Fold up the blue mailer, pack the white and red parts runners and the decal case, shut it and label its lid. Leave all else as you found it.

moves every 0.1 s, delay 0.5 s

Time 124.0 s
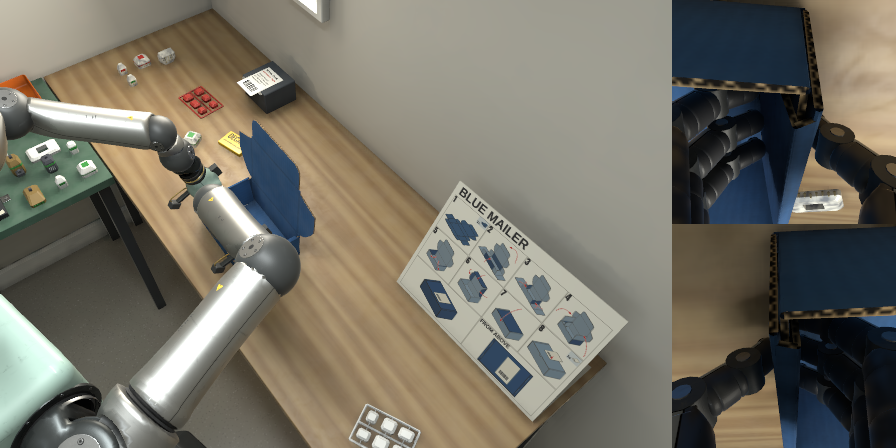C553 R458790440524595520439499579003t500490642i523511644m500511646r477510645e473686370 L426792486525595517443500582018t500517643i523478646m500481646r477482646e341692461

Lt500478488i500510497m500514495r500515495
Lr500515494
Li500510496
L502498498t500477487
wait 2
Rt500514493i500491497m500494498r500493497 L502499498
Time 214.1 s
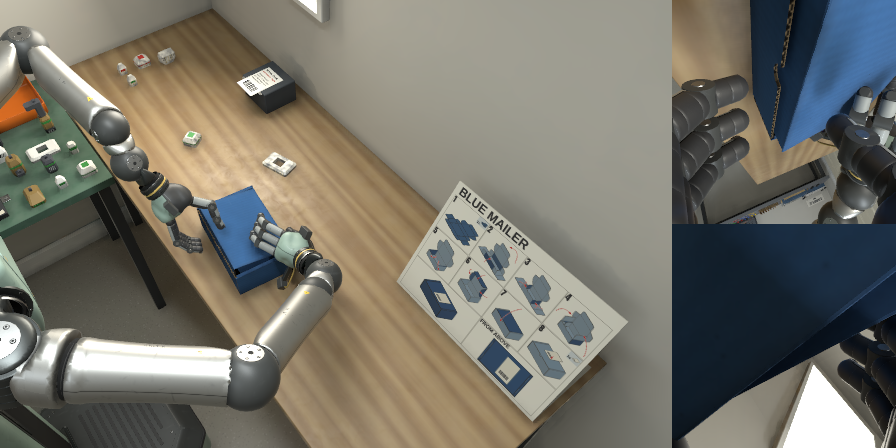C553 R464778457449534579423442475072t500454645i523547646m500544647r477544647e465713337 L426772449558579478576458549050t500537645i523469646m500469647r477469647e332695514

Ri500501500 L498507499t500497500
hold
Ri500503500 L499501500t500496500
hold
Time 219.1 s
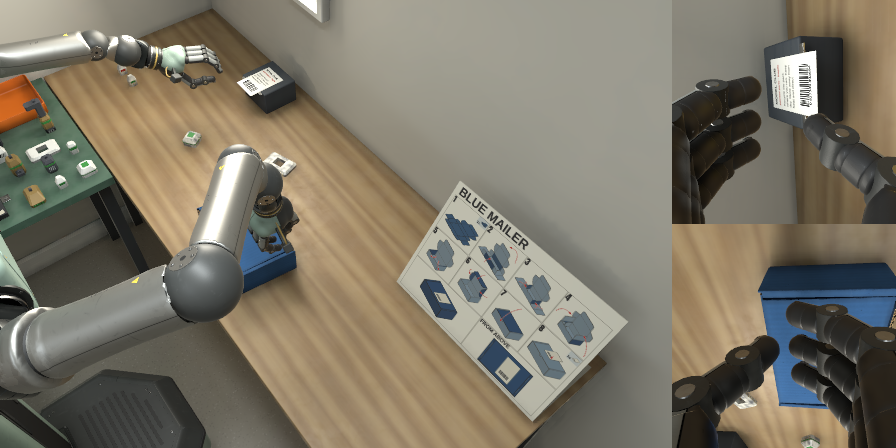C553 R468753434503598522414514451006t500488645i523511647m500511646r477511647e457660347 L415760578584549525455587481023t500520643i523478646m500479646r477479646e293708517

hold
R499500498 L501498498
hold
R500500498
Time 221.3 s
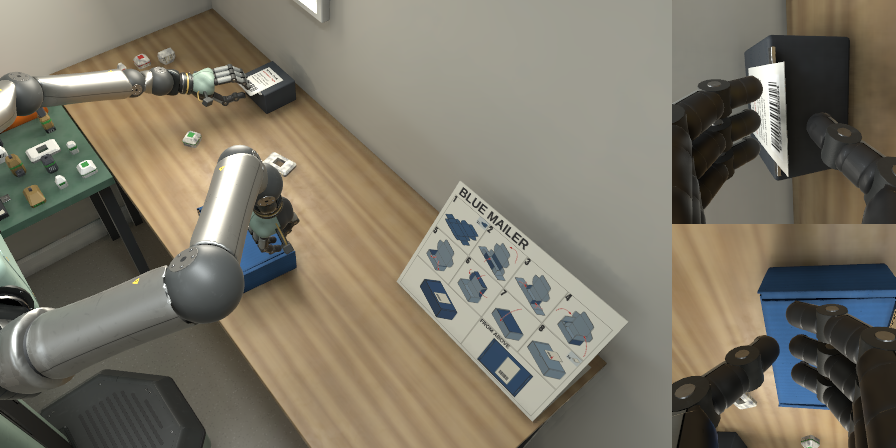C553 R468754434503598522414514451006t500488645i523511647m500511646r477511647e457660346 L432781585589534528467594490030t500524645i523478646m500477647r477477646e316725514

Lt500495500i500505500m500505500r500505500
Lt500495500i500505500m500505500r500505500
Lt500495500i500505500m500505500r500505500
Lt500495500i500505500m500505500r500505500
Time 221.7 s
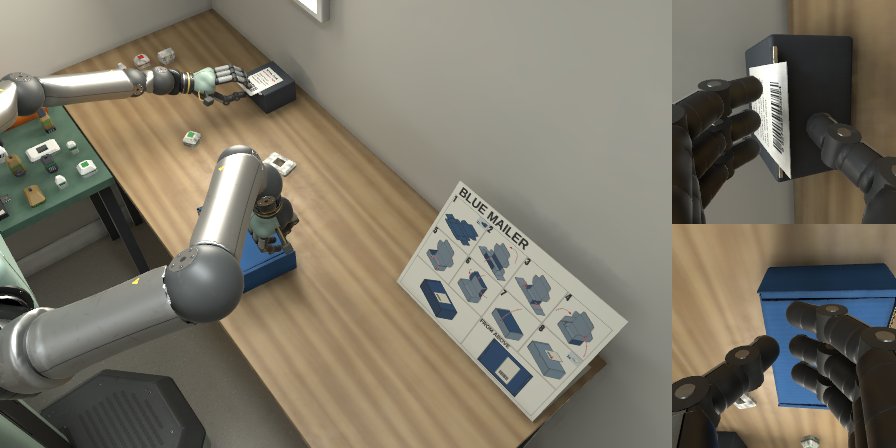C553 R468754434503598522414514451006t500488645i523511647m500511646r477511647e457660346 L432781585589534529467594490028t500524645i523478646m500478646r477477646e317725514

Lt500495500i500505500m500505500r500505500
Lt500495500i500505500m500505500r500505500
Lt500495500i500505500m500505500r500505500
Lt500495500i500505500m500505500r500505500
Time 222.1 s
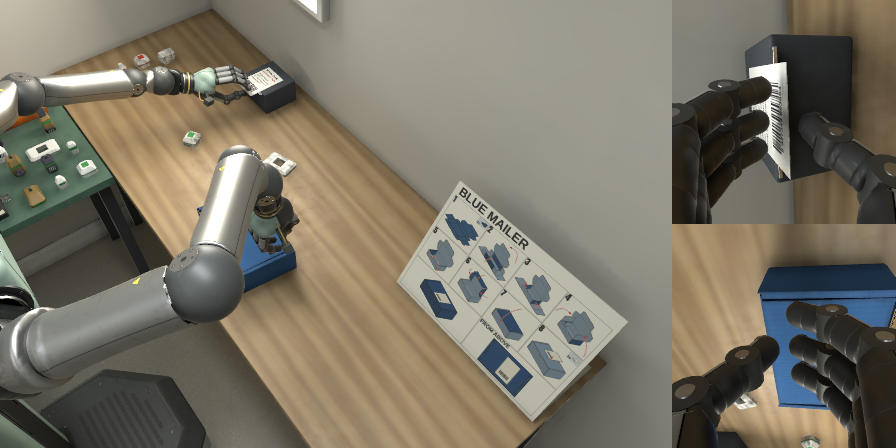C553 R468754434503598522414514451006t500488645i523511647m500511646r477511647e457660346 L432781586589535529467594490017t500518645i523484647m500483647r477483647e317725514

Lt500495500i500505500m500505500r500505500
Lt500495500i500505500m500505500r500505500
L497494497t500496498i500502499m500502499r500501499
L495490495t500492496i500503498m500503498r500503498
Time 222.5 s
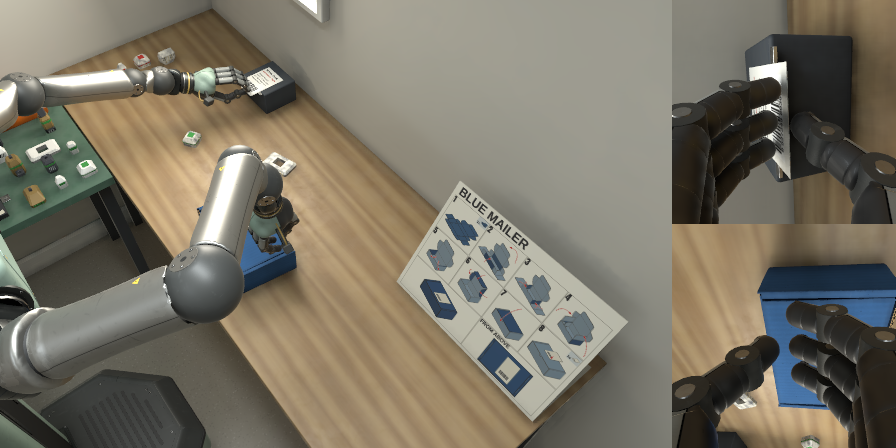C553 R468754434503598522414514451006t500488645i523511647m500511646r477511647e457660346 L432781586589535529467594490006t500513645i523489647m500489647r477489647e317725514

L492489493t500489494i500505497m500504497r500504497
L491487492t500491495
L492485492t500491496i500504498m500507497r500504498
L493482492t500493497
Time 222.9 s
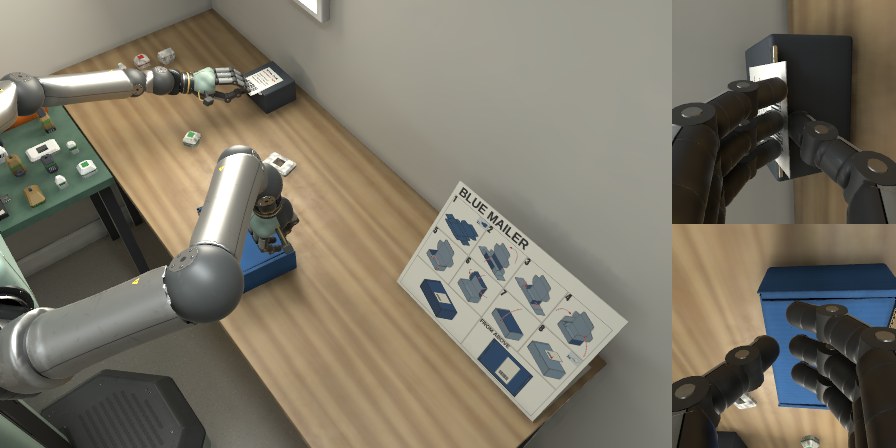C553 R468754434503598522414514451006t500488645i523511647m500511646r477511647e457660346 L432781585589534529467594490000t500510646i523493648m500493647r477493647e317725514

L493477493t500495498m500508497r500502500
L492473492m500509497
L491470492
L491470492i500501500e486484502
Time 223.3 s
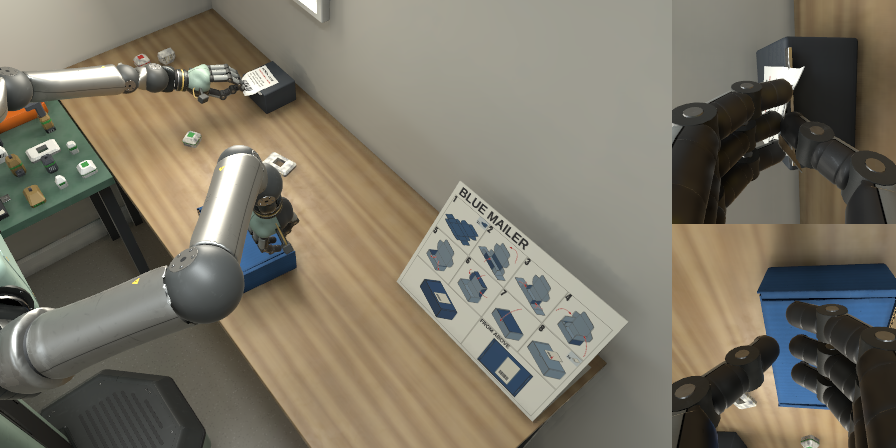C553 R468753434503598522414514451006t500488645i523511647m500511646r477511647e457660346 L429776583589535529467594490000t500505643i523496645m500492646r477496645e311722515

L492471492e487484501
L493474493
L495483495
hold
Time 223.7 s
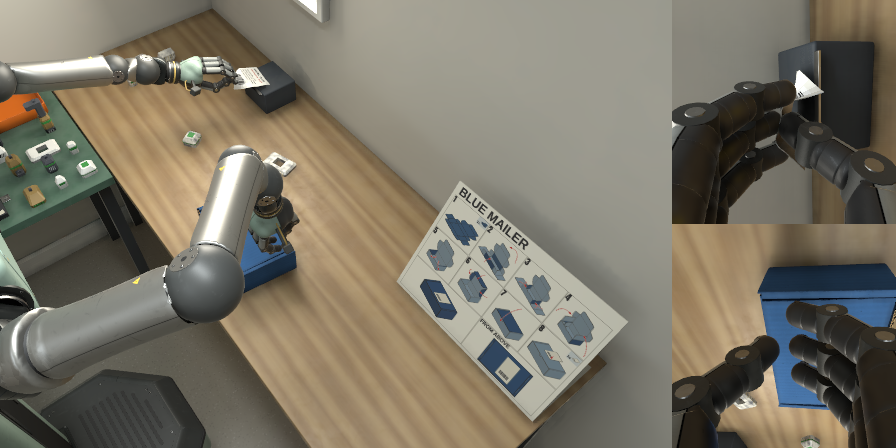C553 R468754434503598522414514451006t500488645i523511647m500511646r477511647e457660346 L425766580589534529467594490000t500505643i523498644m500492647r477498644e303717516

hold
hold
L504498475500501500500
L508498452500502500500
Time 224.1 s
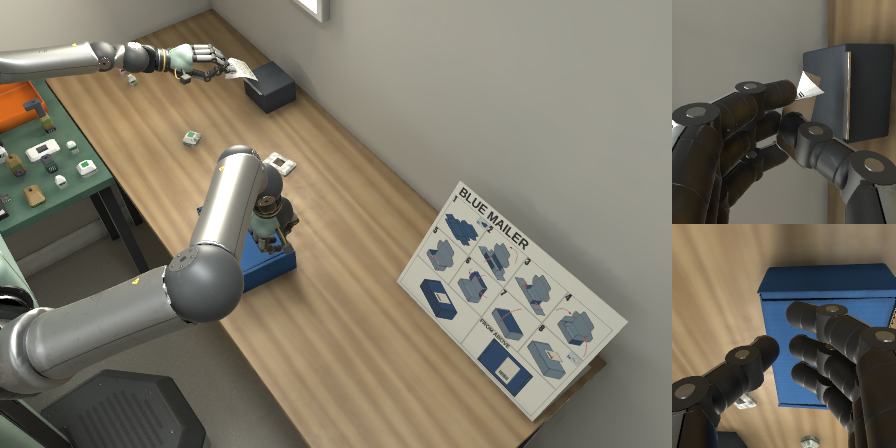C553 R468754434503598522414514451006t500488645i523511647m500511646r477511647e457660346 L422755578589534529467594490000t500506643i523498645m500492647r477498644e295711517

L509498444
L509498444501502500500
L509499444i500501500m500510496e495499499
L508499446500502500500e499499500
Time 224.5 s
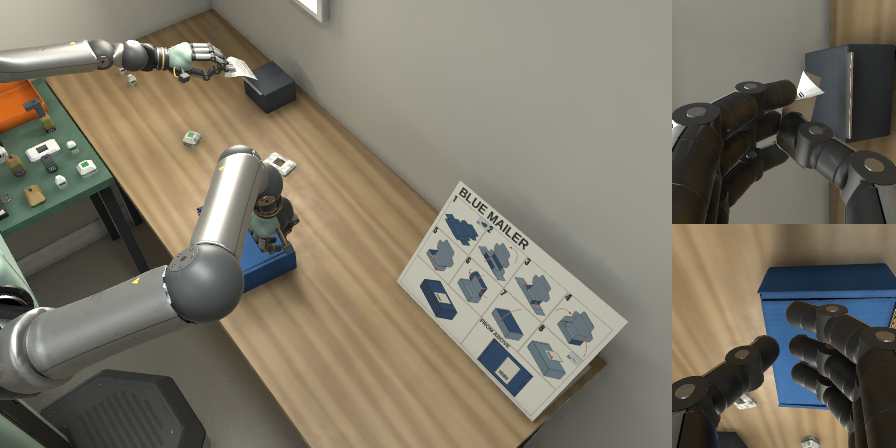C553 R468754434503598522414514451006t500488645i523511647m500511646r477511647e457660346 L422755577589535529467594490000t500506643i523498645m500492647r477498644e295710517

L509498445e501502500
L509499444500502500500e506503501
L509499444500502500500
L509499445500502500500
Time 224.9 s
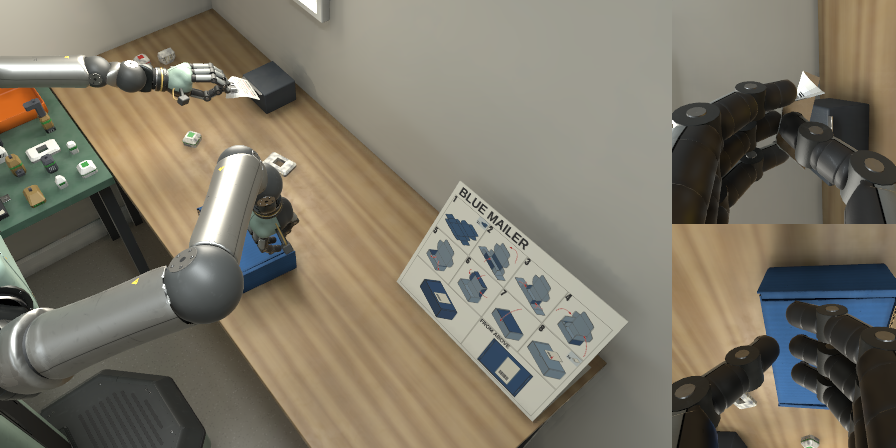C553 R468753434503598522414514451006t500488645i523511647m500511646r477511647e457660346 L426755553590535527467594491000t500506643i523498645m500492647r477498644e289711516

L509498445500502500500
L509499445500502500500
L509499445
L509499445500502499500t500495498i500502499m500510495e525509501
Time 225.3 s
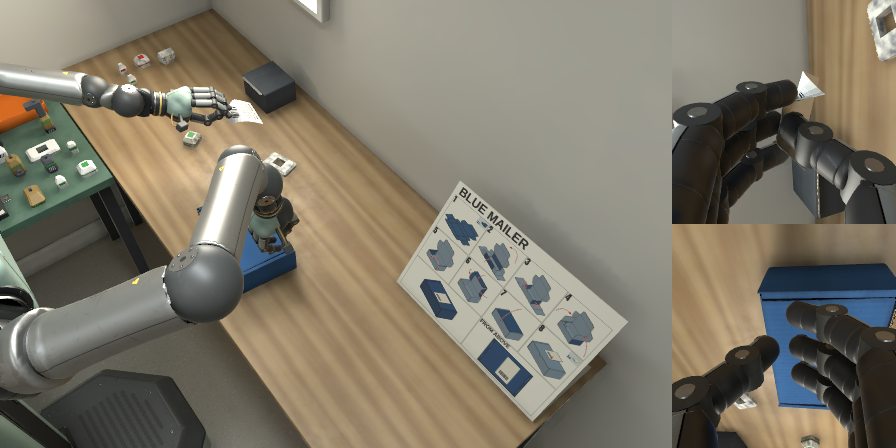C553 R468754434503598522414514451006t500488645i523511647m500511646r477511647e457660346 L429755529591535524466594492000t500506644i523499645m500492647r477498644e289711516

L509498445
L509498446500502500500
L509499445
L508499445500502500500t500495498i500499500m500510496e537515495
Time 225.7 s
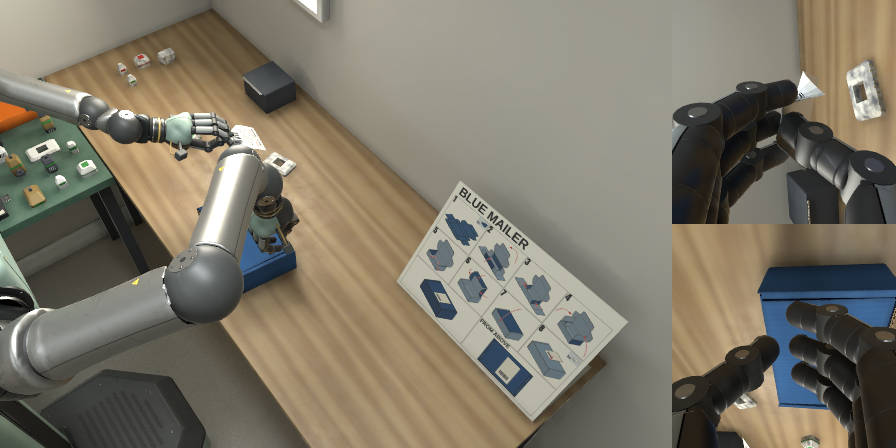C553 R468754434503598522414514451006t500488645i523511647m500511646r477511647e457660346 L433754506591535522466594492000t500506644i523499645m500492647r477498644e294714516

L508499445e540515493
L509499445500501500500e543517490
L509499444500502500500e547516486
L508499448e547509485
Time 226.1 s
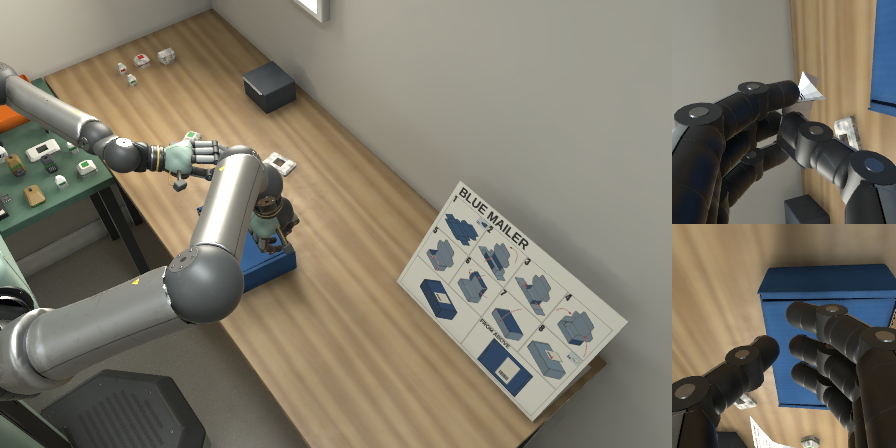C553 R468754434503598522414514451006t500488645i523511647m500511646r477511647e457660346 L437754482592534520466594493000t500506644i523500644m500493647r477498644e305719516

L504499467e533504489
L500500488
L498499499500500499500
L498499500
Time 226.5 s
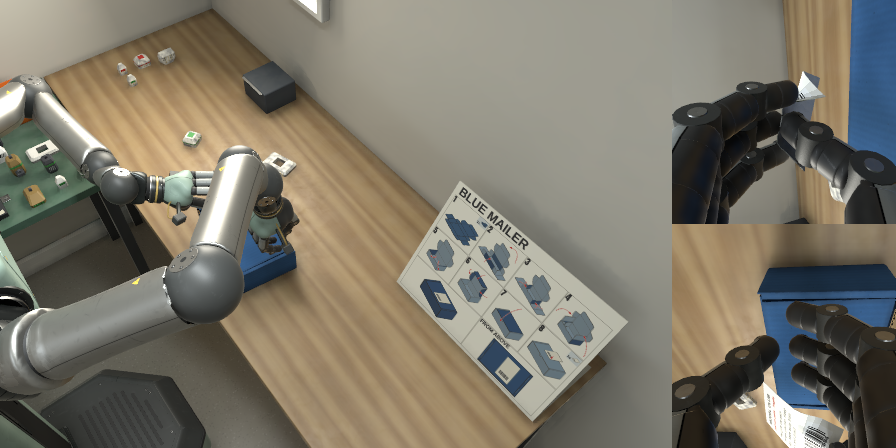C553 R468754434503598522414514451006t500488645i523511647m500511646r477511647e457660346 L440754458592535518466594494000t500506644i523499644m500493647r477498644e322726513

hold
L499502499
L500511500
R498499501 L501519502
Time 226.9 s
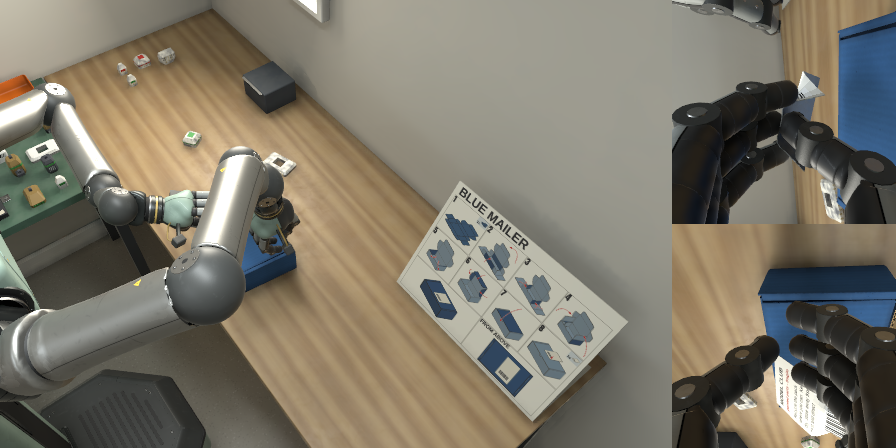C553 R468754433503598522414514451006t500488645i523511647m500511646r477511647e457660346 L442754447592535517466594494000t500506644i523499644m500493647r477498644e336728508

R494502509498500499500 L499521502
R488505520496500498500 L497519500e504503497
R481509533494501496500 L496516499e504503497
R475511543493501495500 L494514498500500501500e503504497
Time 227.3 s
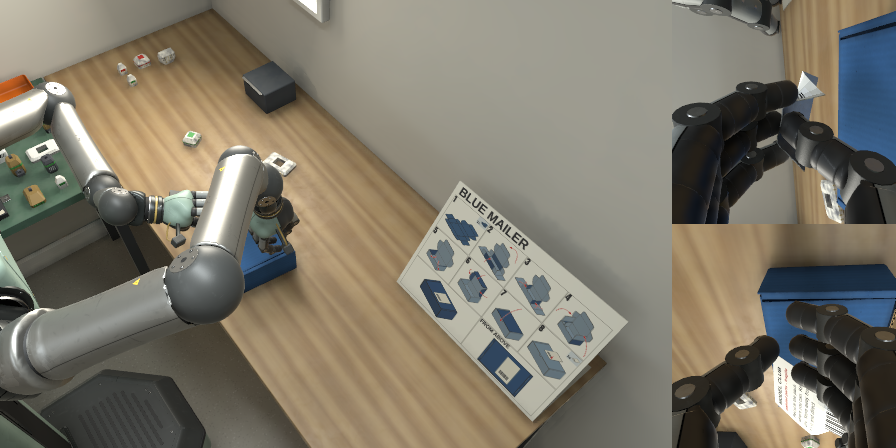C553 R468754434503598522414514451006t500488645i523511647m500511646r477511647e457660346 L442755447592534517466594494000t500506644i523499644m500493647r477498644e336727508

R474513544493501495500 L493513497e501506497
R476514538494501496500 L493513496499500501500i500501500m500511495e502506497
R483517522496500497500 L494514495
R491518506 L494513495
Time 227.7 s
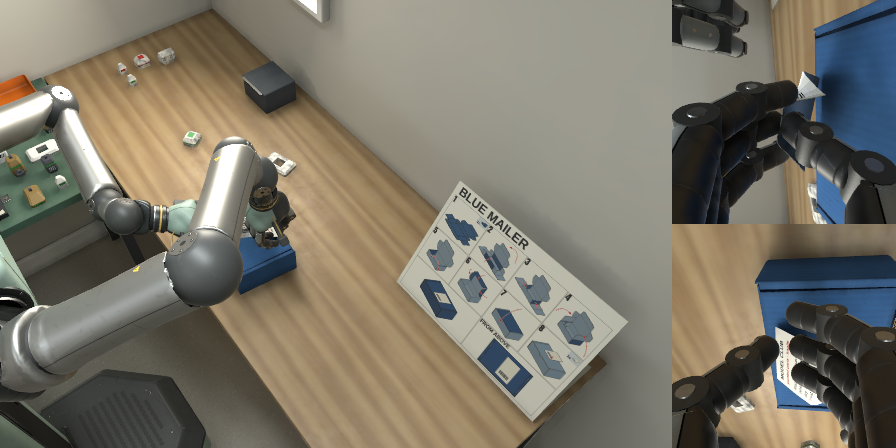C553 R465755439505598518414514450006t500488645i523511647m500511646r477511647e456660353 L442764448592535517466594494000t500506644i523499644m500493647r477498644e338728507

R495518497 L495513495
R497515496 L496510495
R498509498 L496506497
L498502499
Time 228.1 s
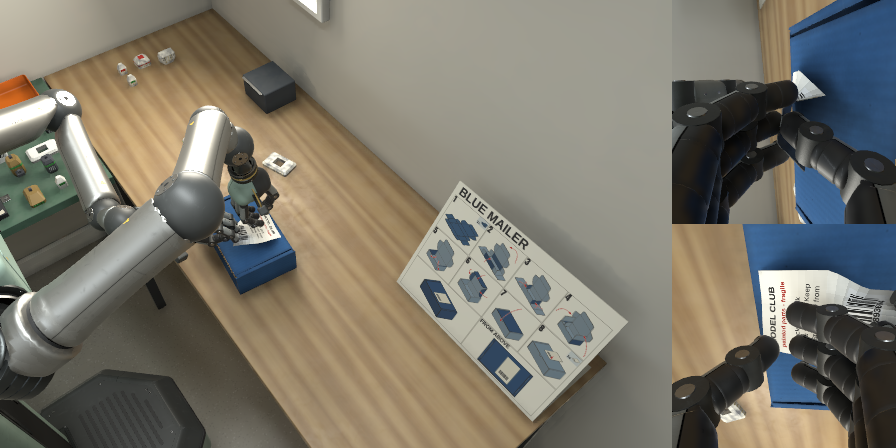C553 R456762457511599508414514450006t500488645i523511647m500511646r477511647e447662379 L440770447592536516464593493000t500506644i523499644m500493647r477498644e339730506

R499499499
hold
hold
hold
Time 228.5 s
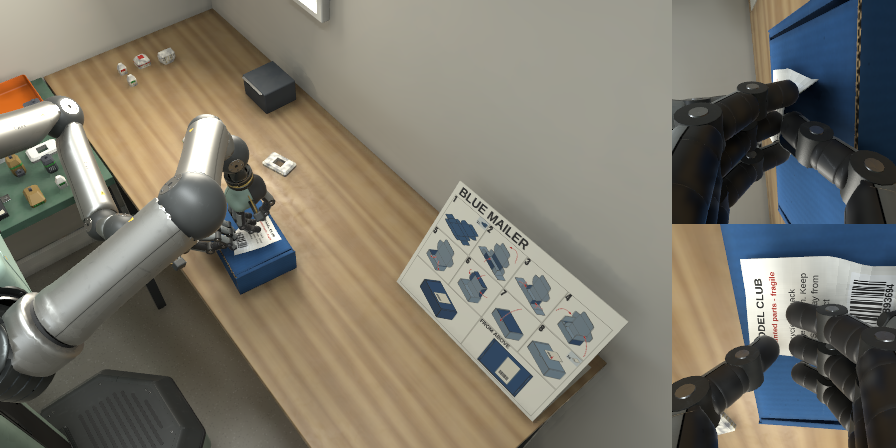C553 R454769457512599507415514450006t500488645i523511647m500511646r477511647e446666384 L438775445592536516464593493000t500506644i523499644m500493647r477498644e340734504

hold
hold
hold
R500505499
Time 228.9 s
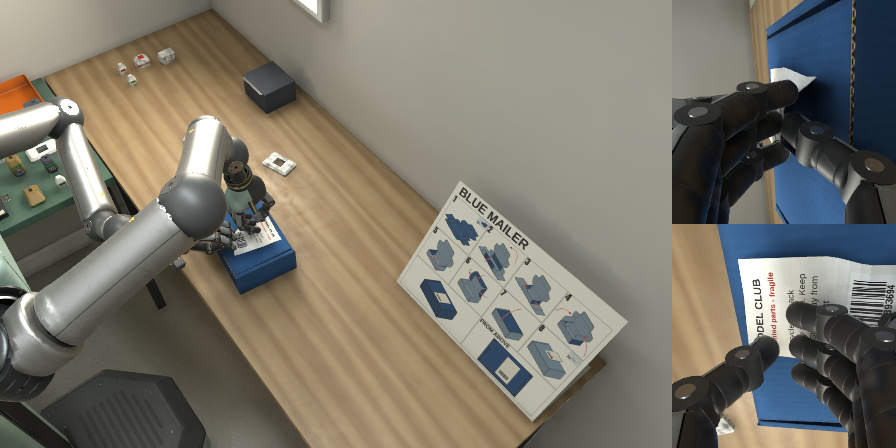C553 R453769457512599507415514450006t500488645i523511647m500511646r477511647e446667384 L438775446592536516464593493000t500506644i523499644m500493647r477498644e340734504

R500512499 Li500502499
R499515499
R499515499
R499514499
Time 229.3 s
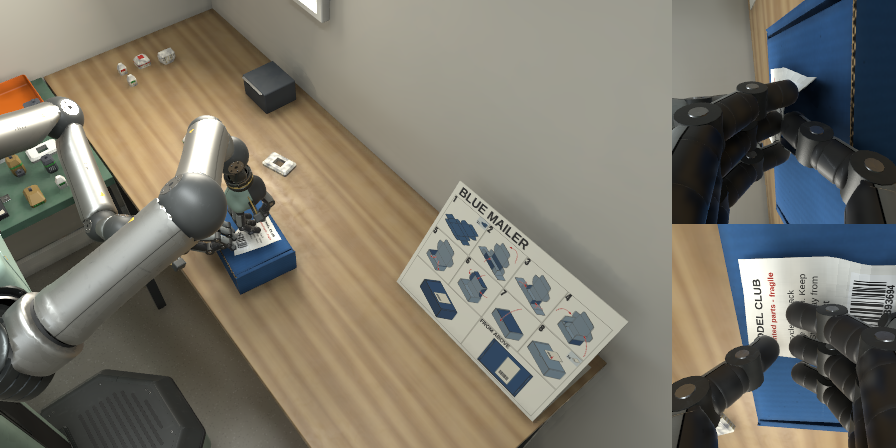C553 R454769457512599507415514450006t500488645i523511647m500511646r477511647e446667383 L438775446592536516464593493000t500506644i523499644m500493647r477498644e340734504

R499513498 Lt500496498m500509496
R499510498 L499498498t500498499i500501499m500503499
Ri500504502m500504502 L499498498t500499500i500501500m500499500
R500508498i500506502m500505503r500504502 L499497498t500499499i500500499m500498500r500499500
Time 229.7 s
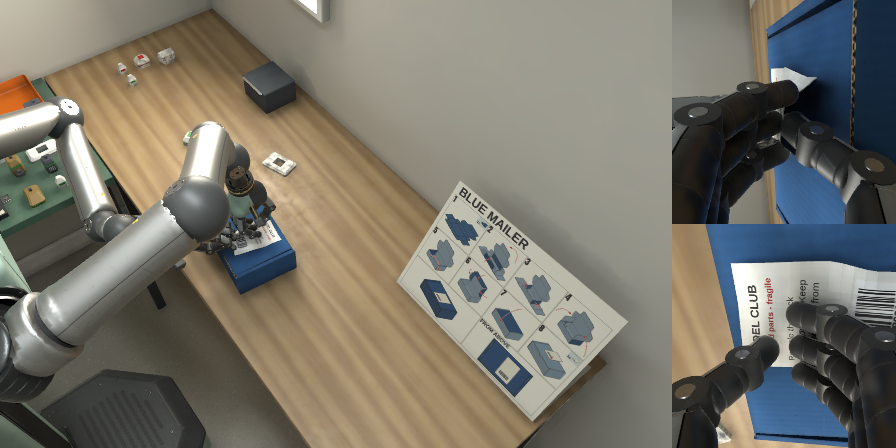C553 R454774457512599507415514450006t500488645i523511647m500511646r477511647e447670384 L438775446592536516464593493000t500506644i523499644m500493647r477498644e340734504

Ri500507503 L498497498m500499500
Rm500506503r500505503 L498496497t500499499m500499500
Ri500508503m500507503 L498496497t500499499i500499500m500498500r500498500
Rt500499500i500509503r500506503 L498496497t500502498i500495501m500495500r500495500
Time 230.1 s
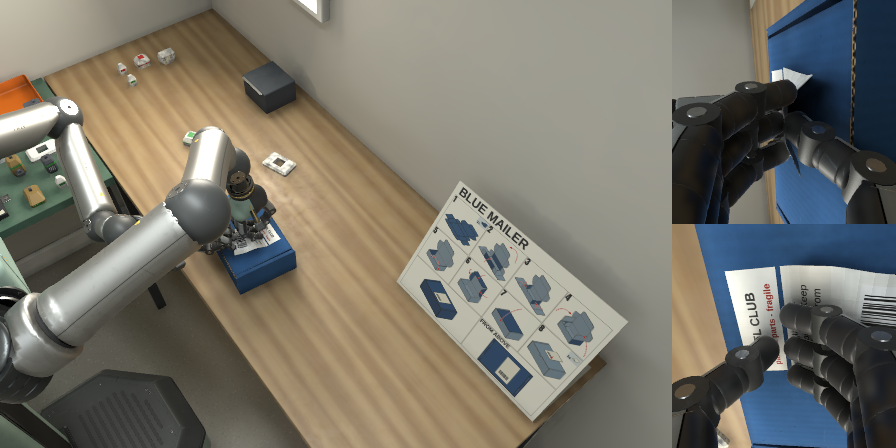C553 R454777457512599508415514450002t500488645i523507645m500508645r477508645e447672385 L438775446592536516464593493000t500508645i523498645m500494646r477498644e340734504

Ri500509504m500508504 L497496496t500507498i500489502m500492500r500489501e503497500
Ri500510504m500508504r500507503 L495497495500501500500t500509498i500487502m500492500r500488502
Ri500510504m500509504 L492498494500503500500t500507498r500490502
Ri500510504r500507503 L490499493500503500500i500493501
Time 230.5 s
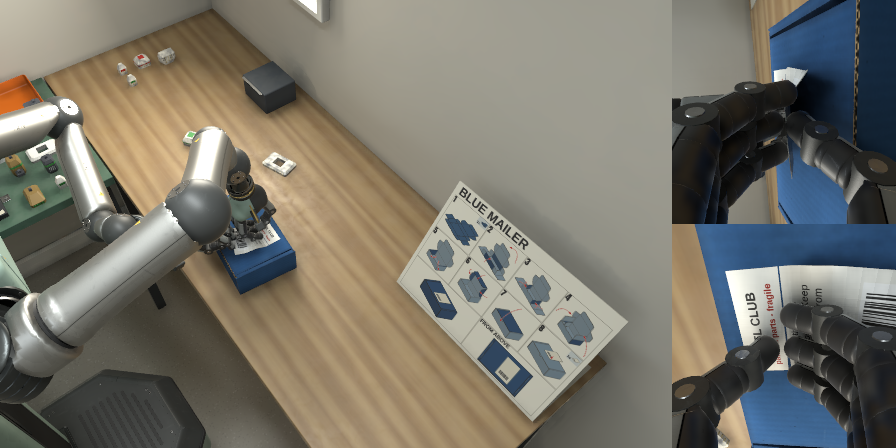C553 R454777457512599508415514450002t500488645i523507645m500508645r477508645e448672385 L438774445592536516464593493000t500510646i523498644m500492647r477498644e340734504

Ri500510504m500508504r500507503 L489499492500503500500
Ri500507503r500506503 L489499491499504500500
Rm500506503r500504502 L491499494499503500500t500496499r500499500
L496500498500502500500t500497500
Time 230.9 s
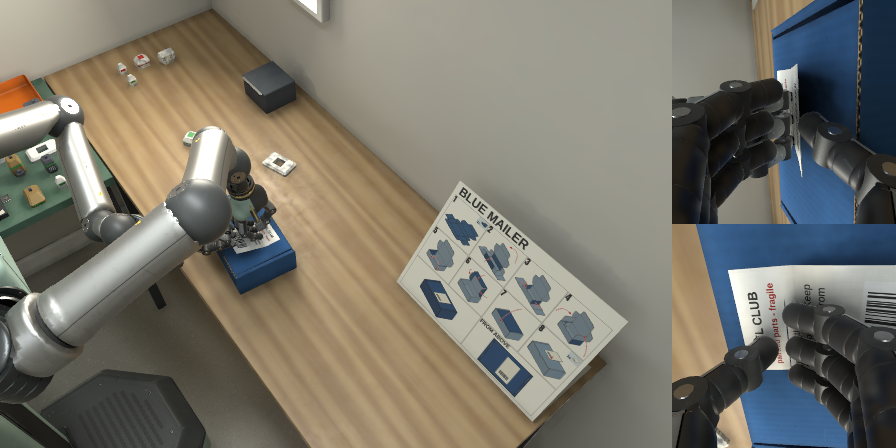C553 R454777457512599508415514450004t500487645i523509645m500509646r477509646e448672385 L437773445592536516464593494018t500521646i523488646m500485646r477488646e340733504

L499501499t500497501
hold
hold
hold
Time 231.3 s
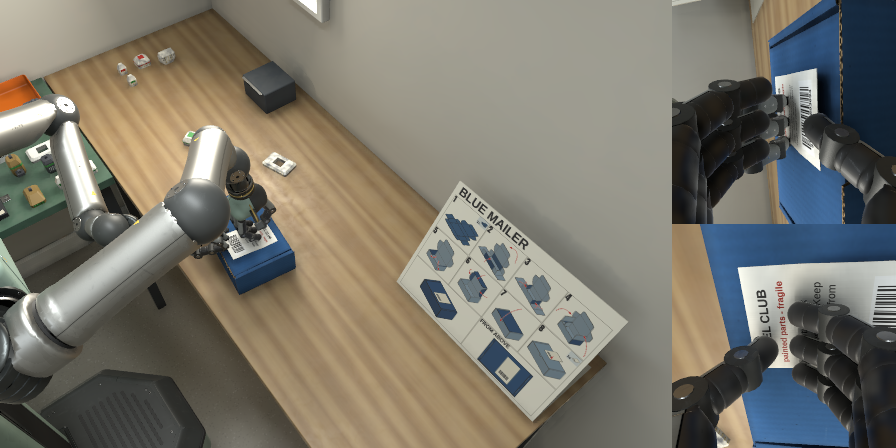C553 R453776457512599508415514450007t500487645i523512647m500511647r477511647e447672385 L433773442593536511465593495021t500522644i523483646m500483646r477484646e338733505

hold
Ri500506503
L501501500
hold
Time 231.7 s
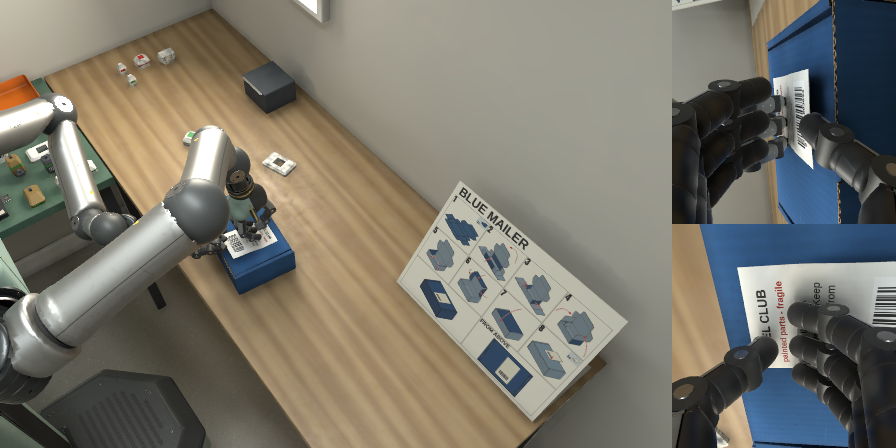C553 R453776457512599508415514450007t500487645i523511647m500511647r477511647e447672385 L432773442593536510465593496018t500519645i523483646m500483646r477483646e336733505

Rr500504502 L500500500
hold
Rm500506502
L497498498500503500500t500503500i500497500m500497500r500497500
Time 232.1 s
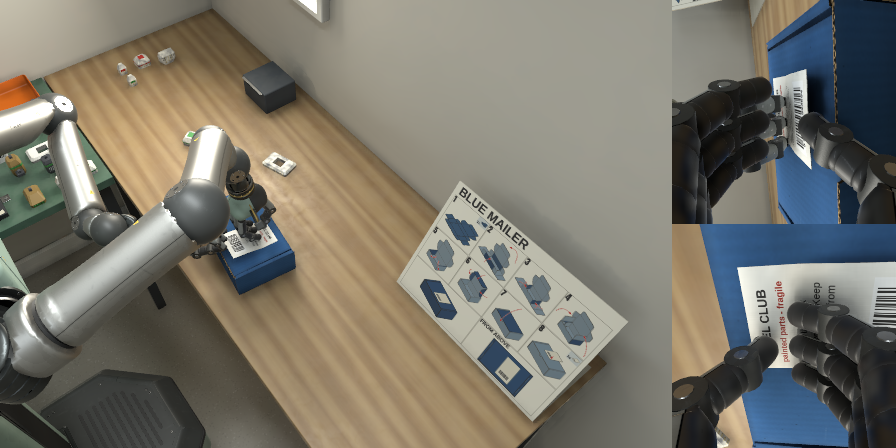C553 R453776457512599508415514450007t500487645i523511647m500511647r477511647e447672385 L432773442593536510464593496018t500519645i523483646m500483646r477483646e337733505

L490495496500509500500
R500507498 L481494503500513500500t500504500i500496500m500497500r500496500e469468521
R499502497 L474494517500512500500t500505500i500495500m500495500r500495500e452462524
R498497497i500505503 L471493531500509501500t500503500i500497500m500497500r500497500e436465520
